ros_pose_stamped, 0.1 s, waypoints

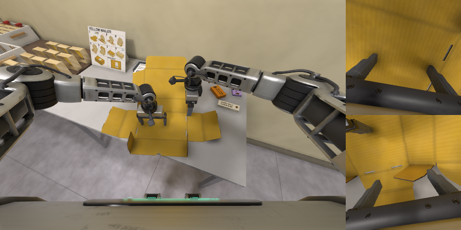R 494 -80 94, 2 0 -100, 100 -4 2, 101. L 438 101 15, 0 0 -100, 4 100 0, 110. Base. Head 0 54. Camera 110 0 540, 59 0 -81, 0 -100 0
right_pose: {position: {x: 0.4937, y: -0.0797, z: 0.0942}, orientation: {x: 0.720, y: 0.694, z: 0.008, w: 0.005}}
right_gripper: {position: 0.1008}
left_pose: {position: {x: 0.4377, y: 0.1005, z: 0.0148}, orientation: {x: -0.019, y: -1.000, z: 0.000, w: 0.002}}
left_gripper: {position: 0.1098}
base: {forward: 0.0000, left: 0.0000, turn_left: 0.000}
head: {pan: -0.002, tilt: 0.948}

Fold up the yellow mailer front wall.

right_pose: {position: {x: 0.4458, y: -0.0770, z: 0.1083}, orientation: {x: 0.717, y: 0.697, z: 0.002, w: 0.000}}
right_gripper: {position: 0.1001}
left_pose: {position: {x: 0.4379, y: 0.1014, z: -0.0001}, orientation: {x: -0.019, y: -1.000, z: -0.001, w: 0.001}}
left_gripper: {position: 0.1100}
base: {forward: -0.0001, left: 0.0000, turn_left: 0.000}
head: {pan: -0.012, tilt: 0.938}
